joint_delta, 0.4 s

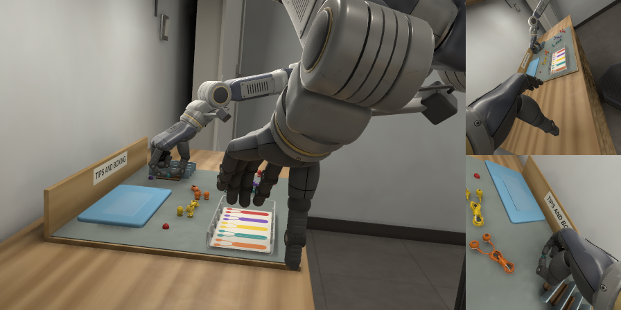R joints 42 78 -99 76 83 -39 -5, 605 -148 31, 4 3 -100, 78 62 5, 1, tips 18 34 106, 19 56 108, 6 44 71, -10 41 63, -21 40 56. L joints 15 107 113 90 -95 -115 -165, 350 393 145, 8 -18 -98, -40 89 -20, 96, tips 15 12 123, 21 -106 124, 4 -106 125, -13 -107 122, -28 -104 102. Torso joints 508. Base. Camera 352 852 313, 10 -97 -21, -99 -11 8

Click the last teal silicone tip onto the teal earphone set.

R618530450751363490683499t500501499i500499499m500500500r500500500l500500500 L500501499500500500501500 T499 B500500500
